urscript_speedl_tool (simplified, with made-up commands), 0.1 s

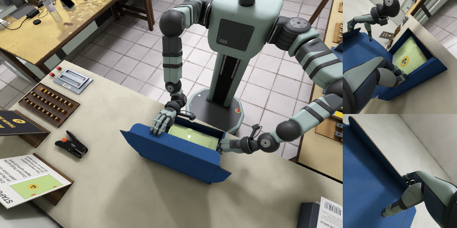R -73 567 227, -39 22 -89, -8 -98 -20, 81, tips 13 -11 103, 17 88 104, 3 90 105, -11 90 102. L 171 746 230, -22 98 2, 97 22 -13, 0, tips 11 -38 103, 18 -39 105, 4 -38 104, -10 -39 102. Base. Camera 1606, -6 87 48, 100 6 0

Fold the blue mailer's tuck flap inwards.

right: speedl(in_tool([0.000, 0.000, 0.000, 0.00, 0.00, 0.00]), a=5)
right: rq_move(26)
right: set_thumb([0.000, 0.000, 0.000])
right: set_index([0.000, 0.000, 0.000])
right: set_middle([0.000, 0.000, 0.000])
right: set_ring([0.000, 0.000, 0.000])
left: speedl(in_tool([0.000, 0.000, 0.000, 0.00, 0.00, 0.00]), a=5)
left: rq_move(255)
left: set_thumb([0.000, 0.000, 0.000])
left: set_index([0.000, 0.000, 0.000])
left: set_middle([0.000, 0.000, 0.000])
left: set_ring([0.000, 0.000, 0.000])
set_base([0.000, 0.000, 0.00])
